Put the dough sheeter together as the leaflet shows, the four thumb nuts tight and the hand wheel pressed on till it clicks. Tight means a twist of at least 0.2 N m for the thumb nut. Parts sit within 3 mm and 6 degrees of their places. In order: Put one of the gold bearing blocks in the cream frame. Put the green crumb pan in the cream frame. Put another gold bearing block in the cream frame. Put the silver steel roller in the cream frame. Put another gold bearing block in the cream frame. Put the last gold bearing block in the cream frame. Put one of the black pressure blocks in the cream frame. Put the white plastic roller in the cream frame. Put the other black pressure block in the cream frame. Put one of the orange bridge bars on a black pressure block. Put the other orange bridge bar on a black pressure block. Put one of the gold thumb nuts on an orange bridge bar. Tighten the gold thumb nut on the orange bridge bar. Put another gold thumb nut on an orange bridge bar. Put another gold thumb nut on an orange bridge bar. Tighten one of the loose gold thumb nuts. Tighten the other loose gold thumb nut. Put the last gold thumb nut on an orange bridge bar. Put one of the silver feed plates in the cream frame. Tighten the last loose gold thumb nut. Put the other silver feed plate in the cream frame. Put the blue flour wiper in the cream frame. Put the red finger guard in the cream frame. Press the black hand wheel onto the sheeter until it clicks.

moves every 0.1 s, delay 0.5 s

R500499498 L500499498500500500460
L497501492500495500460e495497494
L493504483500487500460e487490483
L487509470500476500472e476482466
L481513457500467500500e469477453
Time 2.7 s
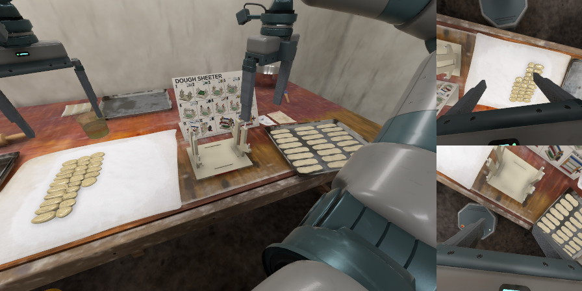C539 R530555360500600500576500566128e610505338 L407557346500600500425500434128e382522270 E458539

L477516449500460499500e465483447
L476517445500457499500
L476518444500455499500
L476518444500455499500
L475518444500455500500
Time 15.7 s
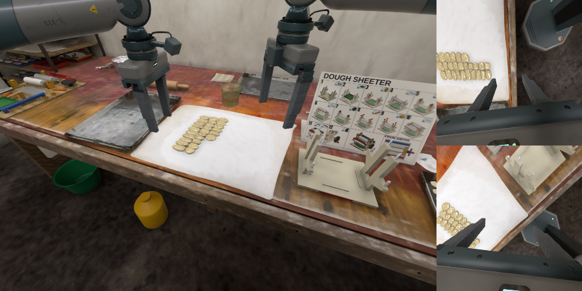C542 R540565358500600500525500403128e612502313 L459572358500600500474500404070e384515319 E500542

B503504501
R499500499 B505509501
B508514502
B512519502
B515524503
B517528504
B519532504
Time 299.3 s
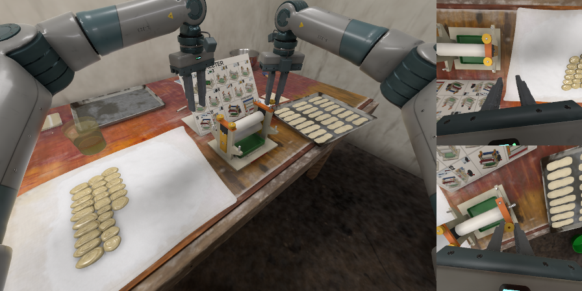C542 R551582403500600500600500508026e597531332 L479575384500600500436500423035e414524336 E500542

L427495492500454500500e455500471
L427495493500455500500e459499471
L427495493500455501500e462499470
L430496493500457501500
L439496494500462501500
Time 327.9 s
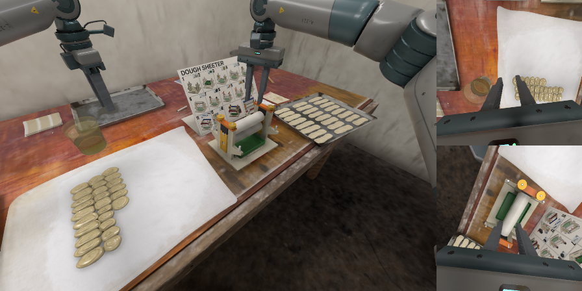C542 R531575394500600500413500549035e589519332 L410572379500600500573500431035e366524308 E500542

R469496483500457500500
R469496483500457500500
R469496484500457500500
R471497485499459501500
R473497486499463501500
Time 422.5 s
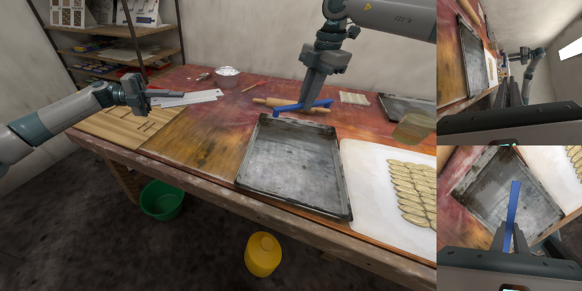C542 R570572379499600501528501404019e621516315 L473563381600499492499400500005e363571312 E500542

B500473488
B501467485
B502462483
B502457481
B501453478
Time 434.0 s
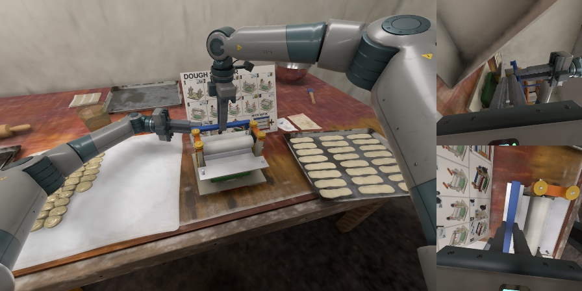C542 R504595381500600500523500403019e576522336 L484597388599500487500400500014e381588320 E500542

L457491494528505523500
L449500492532508527500
L445504492534510529500
L442506492533513530500
L440506492532516530500e491460491
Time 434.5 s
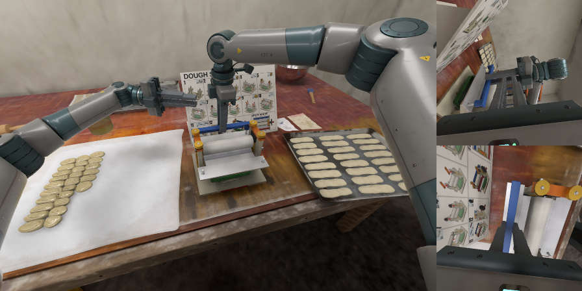C542 R504596381500600500522500403019e576522336 L480570389599505487504400495014e376571321 E500542

L439505492530519530500
L438504492528521531500
L438503492526523531500
L438503492524525532500
L437502492521527532500
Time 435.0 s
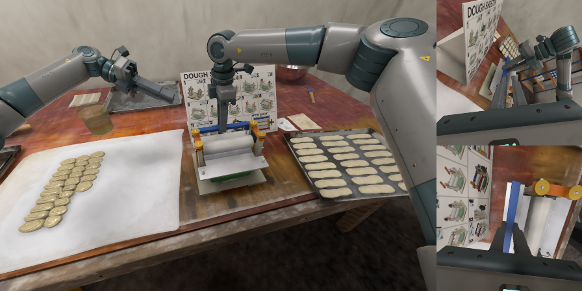C542 R504596381500600500522500403019e576522336 L460569387589545488534419452014e369554317 E500542

L437501492518529532500
L436500492515530532500
L437499492513531532500e500479494
L443498492510528530500e499480493
L451498493507524526500e499478492
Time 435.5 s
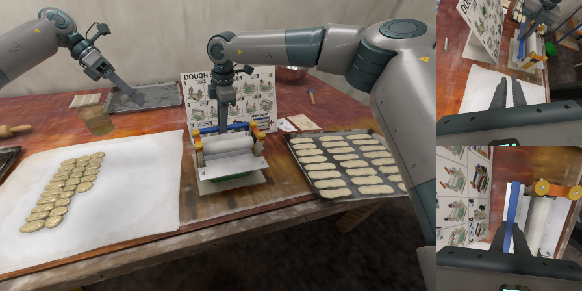C542 R504597381500600500522500403019e576523336 L434572384559581492539463416014e366541313 E500542

L467498495503517518500e501483495
hold
hold
L500499499500501502500
hold
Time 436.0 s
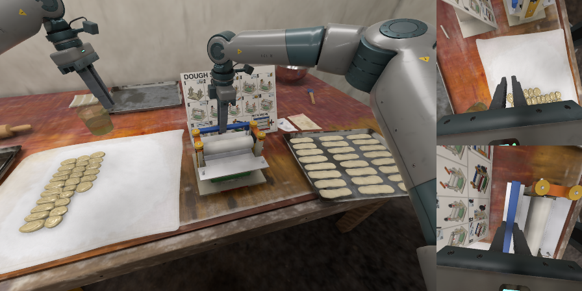C542 R504596381500600500522500403019e576523336 L408572382516599498509496400014e364532309 E500542

hold
R501500498
R501502499
R501504499
R501505499
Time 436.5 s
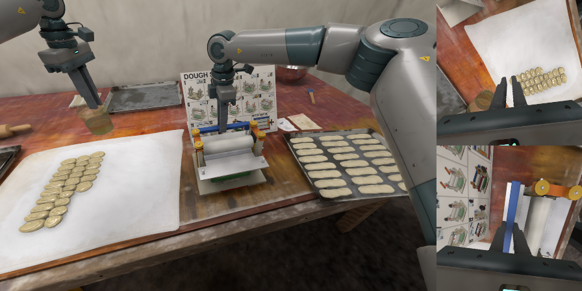C542 R504596381500600500522500403019e576522336 L399572381500600499494499400014e364528307 E500542

R501506499
R501506499
R501506499
R501505499
R501505499
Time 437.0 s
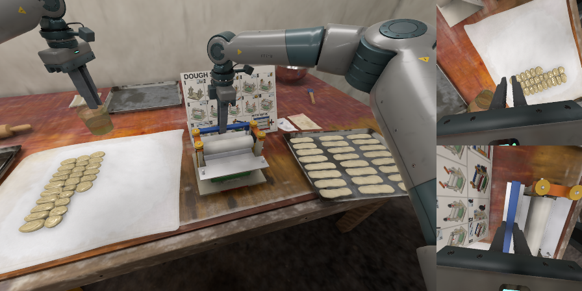C542 R504597381500600500522500403019e576523336 L399572381500600500494500400014e364527307 E500542

R501505499e497502501
R501506499
R501506499
R501505499
hold
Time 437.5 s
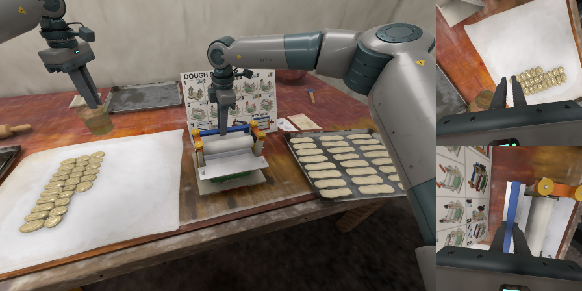C542 R504600381500600500523500403019e576525337 L400572381500600500494499400014e364527307 E500542

hold
R501501499500500500514
R501501499500500500509
hold
hold
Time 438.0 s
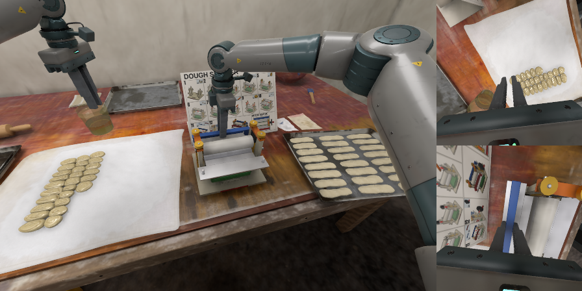C542 R504602381500600500523500403019e576525337 L399572381500600499494499400014e364527307 E500542

hold
hold
R501496499
R501488499
R501473499
R501454498
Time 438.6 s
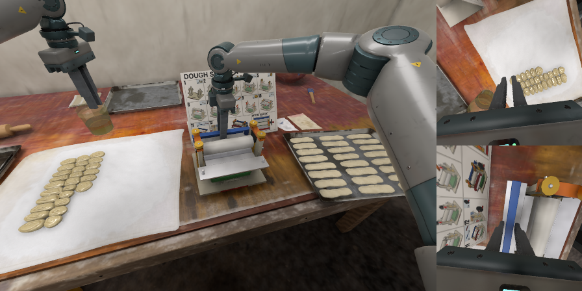C542 R504603381500600500523500403028e576525337 L400572381500600499494499400014e364527307 E500542

R504440498501501499500
R512436498500502496500
R528444498500504489500
R553461498500507479500e492471489
R575476498501510471500e493472489
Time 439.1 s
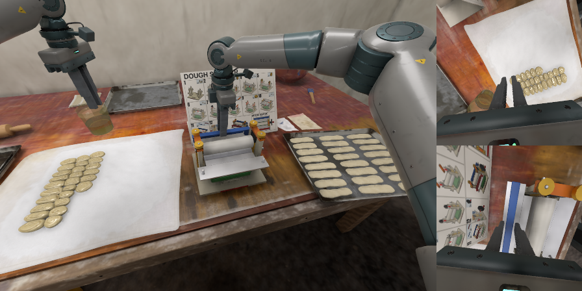C542 R504598381500600500523500403028e576524336 L399572381500600499494499400014e364527307 E500542

R590485498502511465500e494474489
R595487497503512463500e492472487
R596487497504512462500e492477489
R590486497505511464500e494484492
R574488497504509470500e496492496
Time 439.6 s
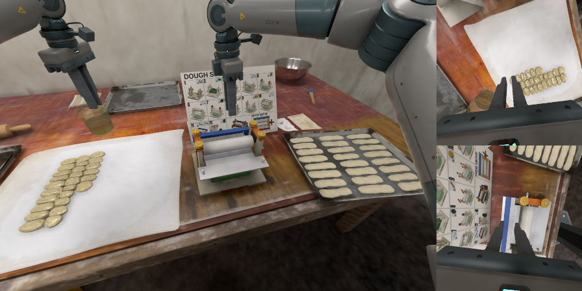C542 R514577381514599500517497402028e575511332 L399572381500600500494499400014e364527307 E500542

R554491498503506478500
R531495498502503487500
hold
hold
hold
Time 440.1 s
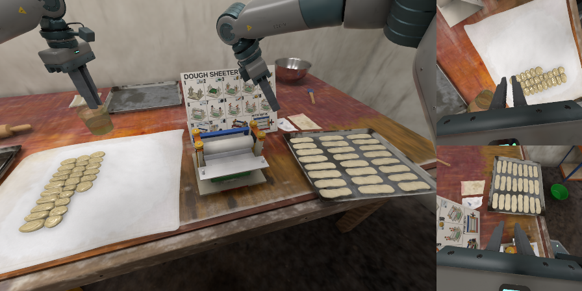C542 R551572380559581498499498400028e574500327 L400572381500600499494499400014e364527307 E500542

hold
hold
hold
hold
R501500499
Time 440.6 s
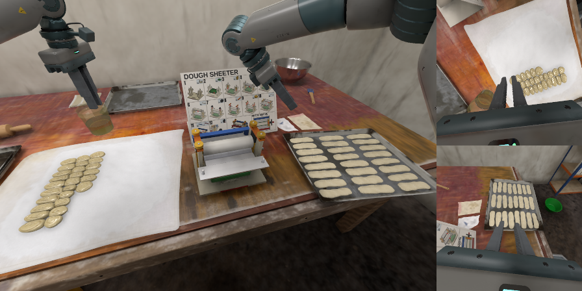C542 R561570380571571497495500400028e574499326 L399572381500600499494499400014e364527307 E500542

hold
hold
R502500499
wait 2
B500501500
B499504500
B497508500
B494514501
B492520501
B491525501
B489529501
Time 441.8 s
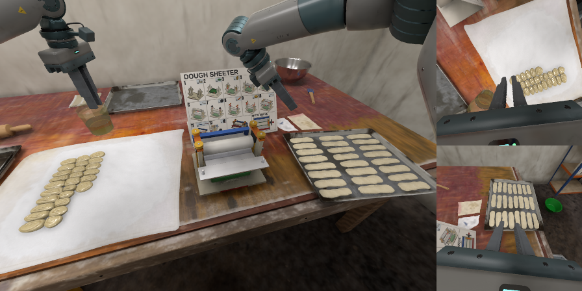C542 R561570380571571497495500400028e574499326 L399572381500600499494499400014e364527307 E500542

B487534502
B486539502
B484544502
R499499499 B482548502
B481552502
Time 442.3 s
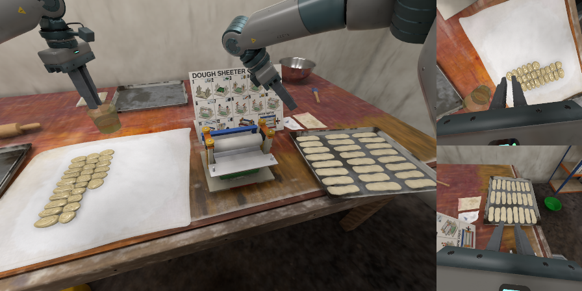C542 R561570380571571497495500400028e576499326 L399572381500600500494500400014e365527308 E500542

B480555502
B478558502
B477562503
B476565503
B475567503
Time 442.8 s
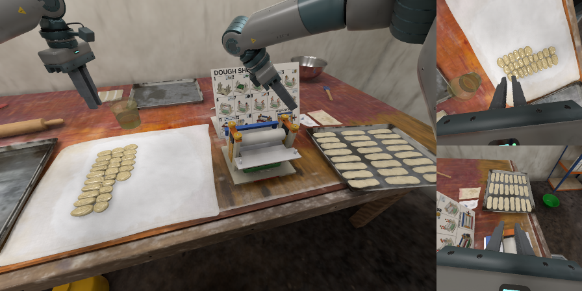C542 R561571380571571497495500400028e577499327 L399572381500600499494499400014e366527308 E500542

B474569503
B473570503
B473572503
B473573503
B473573503
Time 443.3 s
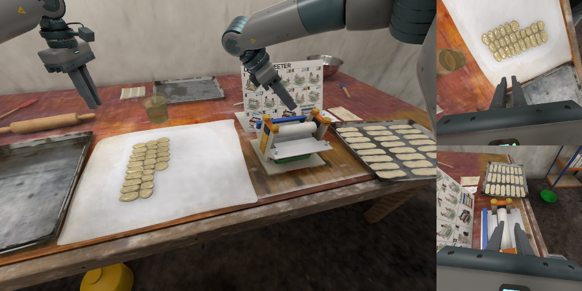C542 R561571380571571497495500400028e578499327 L399572381500600499494499400014e367527308 E500542

B473573504
B473573504
B473573503
B473571503
B474570503
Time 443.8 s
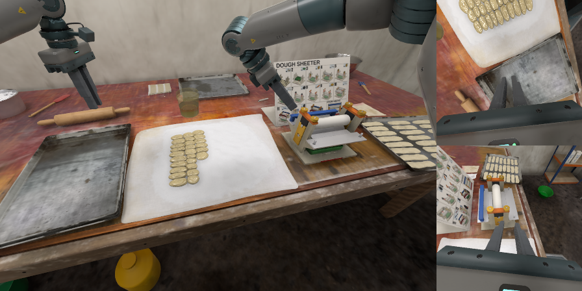C542 R561570380571571497495500400028e578499327 L399572381500600500494500400014e367527309 E500542

B474568503
B475566503
B476563503
B478560502
B479557502
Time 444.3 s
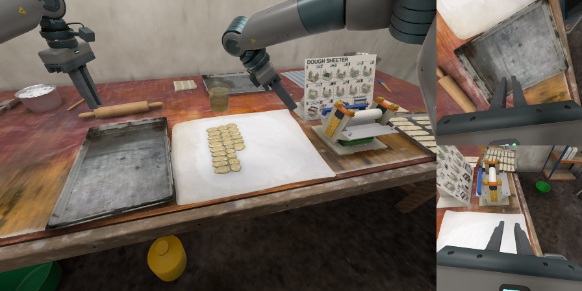C542 R561570380571571497495500400028e578499327 L400572381500600500494499400014e368527309 E500542

B480554502
B481550502
B483545502
B485541502
B487537502
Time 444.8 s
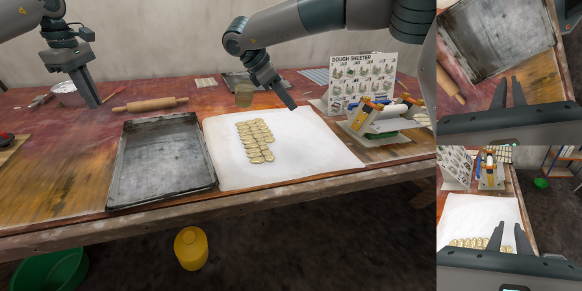C542 R561570380571571497495500400028e578499327 L400572381500600500494500400014e367527309 E500542

B488532502
B490527501
B492522501
B494517501
B495512501
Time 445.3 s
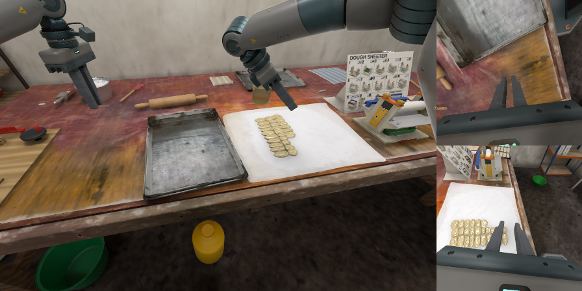C542 R561570380571571497495500400028e577499327 L400572381500600500494500400014e366527308 E500542

hold
B500504501
B505509504
B510519509
B516529514
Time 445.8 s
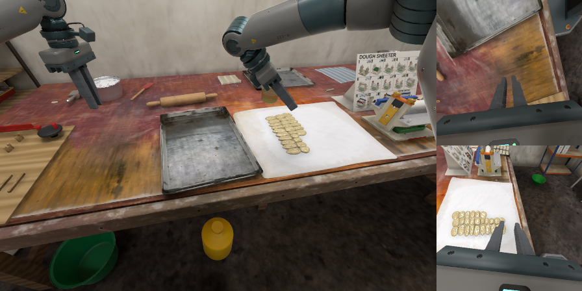C542 R561570380571571497495500400028e576499326 L400572381500600500494500400014e365527308 E500542

B521538519
B525546523
B528552526
B530557528
B532561530
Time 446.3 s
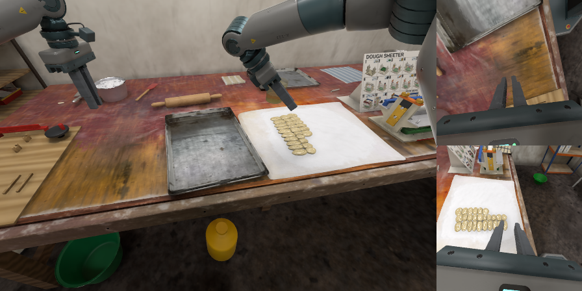C542 R561571380570571497495500400028e574499326 L399571381499600500494500400014e364527308 E500542

B532562531
B532562531
B531560530
B529556528
B526550525
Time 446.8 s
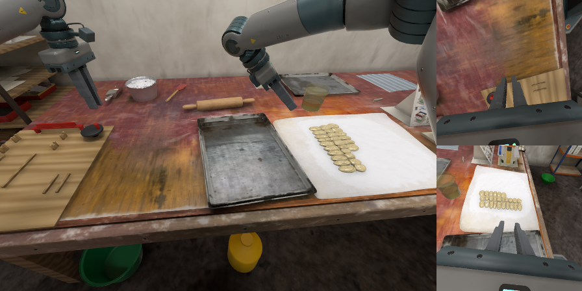C542 R561571380571571497495500400028e578499323 L399572381500600499494499400014e367527307 E500542

B523543522
B519535518
B514525513
B508515507
hold
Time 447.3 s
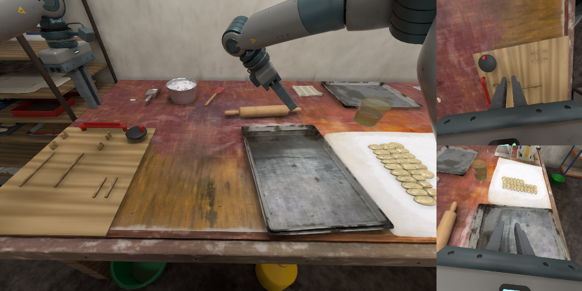C542 R561571379571571497495500400028e579499323 L400572381500600499494499400014e368527307 E500542

hold
hold
hold
hold
hold
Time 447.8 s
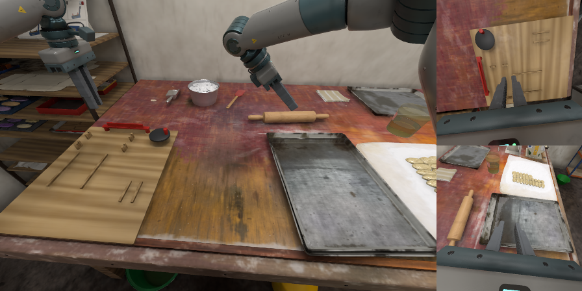C542 R562571379571570497495500400028e576499325 L400572381500600499494499400014e365527307 E500542

hold
hold
hold
hold
hold
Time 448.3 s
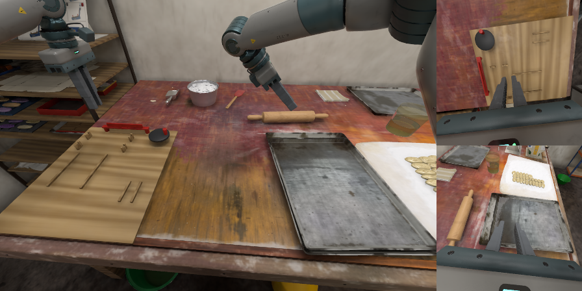C542 R561571380571571497495500400028e574499326 L399572381500600499494499400014e364527307 E500542

L499507507500500500540
L497515517500500500540
L494530533500500500540
L491541546500501500513
L489549554
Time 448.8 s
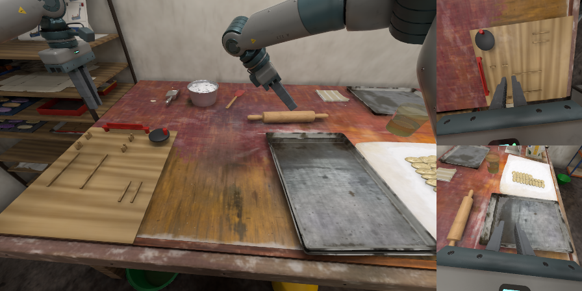C542 R561571380571571497495500400028e574499326 L399572381500600500494500400014e364527307 E500542

L488552557
L488552556502501501500
L489550554
L490542546
L492533537
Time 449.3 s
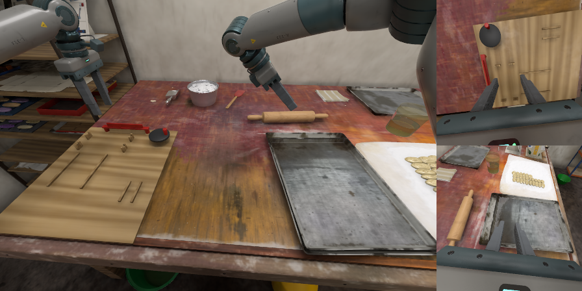C542 R561571380571571497495500400028e574499326 L397582392501600499494499400060e368531313 E500542

L495520523
L498510511
hold
hold
hold
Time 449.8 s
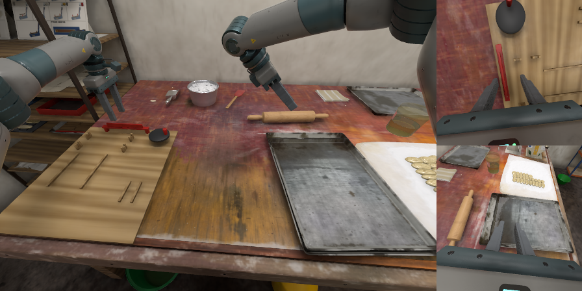C542 R561571380571571497495500400028e574499326 L393602414501600499493499400060e386541328 E500542

hold
hold
hold
L502498496
hold
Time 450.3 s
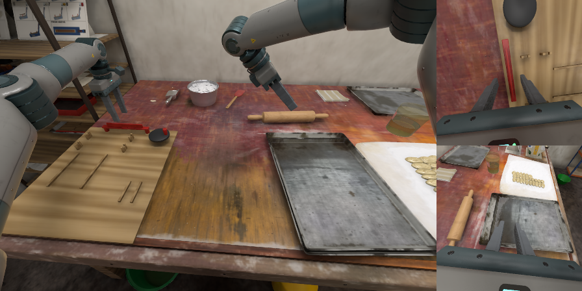C542 R561570380571571497495500400028e574499326 L391606419500600500493500400060e396544333 E500542

hold
hold
L501508497500500500460
L501518497
L501528496500501500500
L501532497
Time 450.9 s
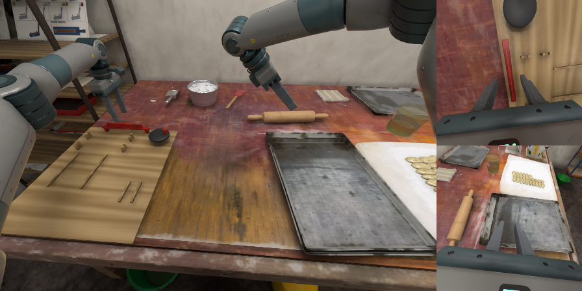C542 R561571380571571497495500400028e574499326 L391606419500600500493500400060e395544333 E500542

L501528497
L502521497
L502511498
hold
L501500498
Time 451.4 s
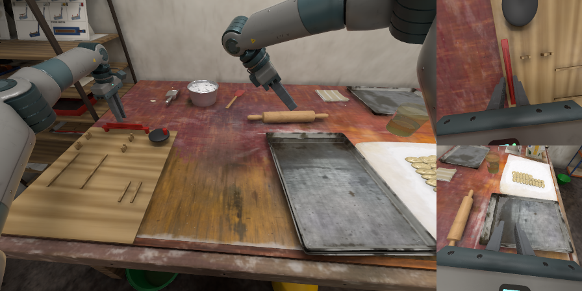C542 R561570380571571497495500400028e574499326 L392611418500600500492500400020e393547333 E500542

L501499498500500500480
hold
hold
hold
hold
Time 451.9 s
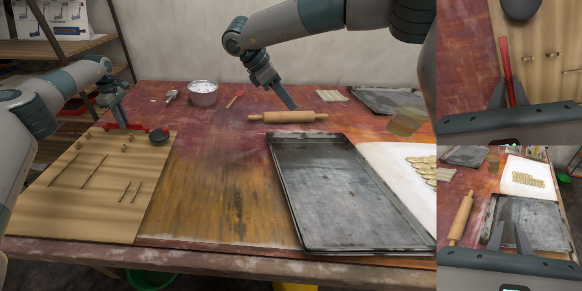C542 R561571380571571497495500400028e574499326 L392620418500600500492500400020e392551332 E500542

hold
L501492498
L501483498
L501466498
L502451497
L503439494
L504436488
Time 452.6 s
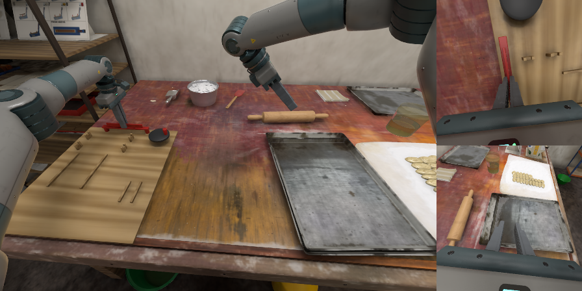C542 R561570380571571497495500400028e574499326 L391620418500600500492500400005e392551332 E500542

L506443477
L508453466
L510461456
L513462447e456481466
L515461440
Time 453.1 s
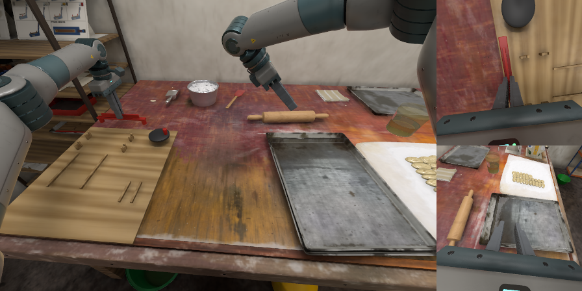C542 R561570380571571497495500400028e574499326 L392604418500600500492500400005e393544332 E500542

L516460436
L516462438
L513469448
L509477463
L506487479
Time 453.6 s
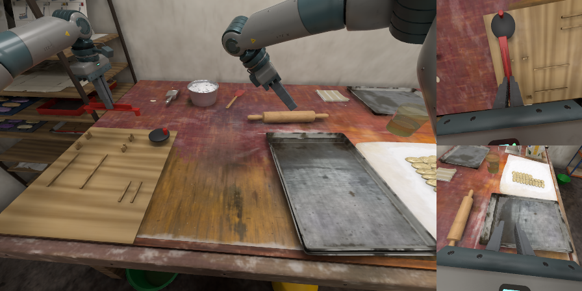C542 R561570380571571497495500400028e574499326 L395586403499600501492501400005e379534322 E500542

hold
L502498496
hold
hold
hold
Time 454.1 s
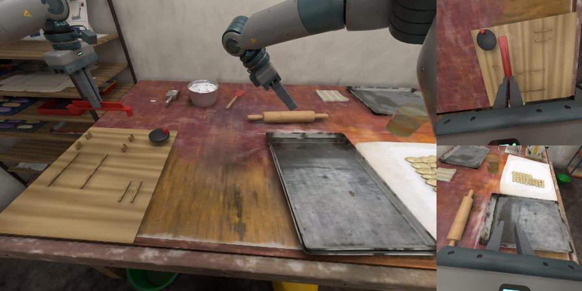C542 R561570380571571497495500400028e574499326 L400573383500600501492501400005e365528309 E500542

hold
L501499500
hold
hold
L501498499
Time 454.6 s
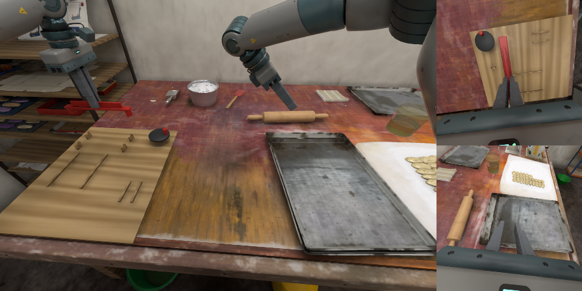C542 R561570380571571497495500400028e574499326 L400572381500600500492500400005e364528307 E500542

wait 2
B500500501
B500500508
B501500520
B502499534
B502499546
B502499557
B502499566
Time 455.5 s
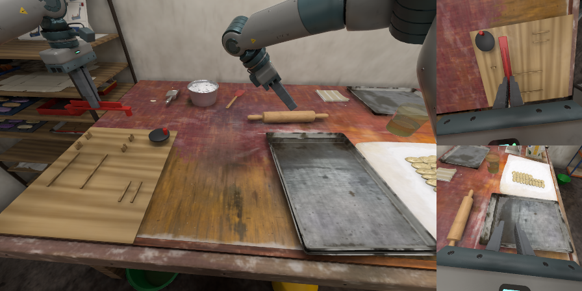C542 R561570380571571497495500400028e574499326 L400572381500600500492500400005e364528308 E500542

B503499573
B503499577
B503499580
B503499580
B503499577
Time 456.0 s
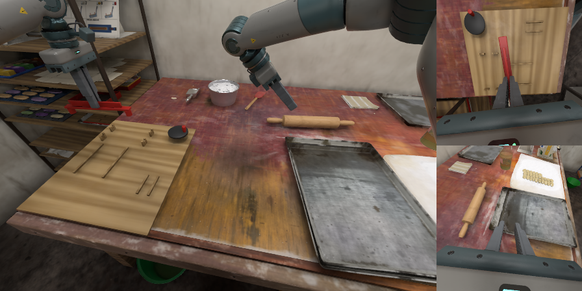C542 R561571380571571497495500400028e574499326 L400572381500600500492500400005e364528307 E500542

B503499572
B503499565
B502499556
B501499544
B501499532
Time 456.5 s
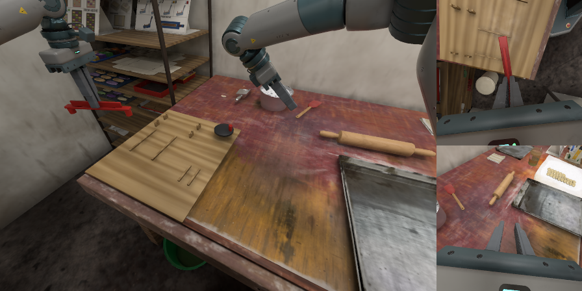C542 R561570380571571497495500400028e574499326 L400572381500600500492500400005e364528307 E500542

B501499519
hold
hold
hold
hold
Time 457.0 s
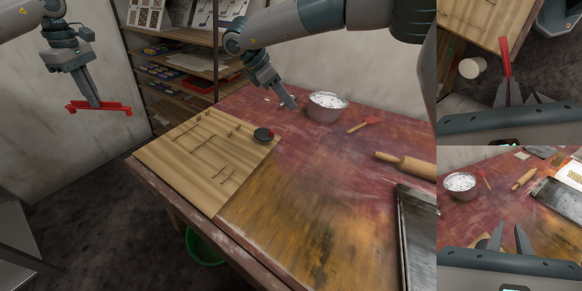C542 R561570380571571497495500400028e575499326 L400572381500600500492500400005e364528307 E500542

hold
R501509505500500500540
R502522512500500500540
R502541523500500500540
R502555532500500500536
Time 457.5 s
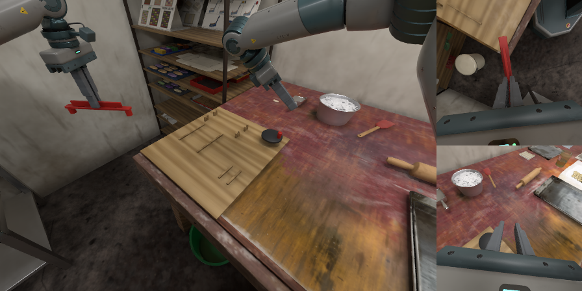C542 R561571380571571497495500400028e574499326 L400572381500600500492500400005e364528308 E500542

R501564538
R502566539500499500500
R502557533
R502544524
R501526514
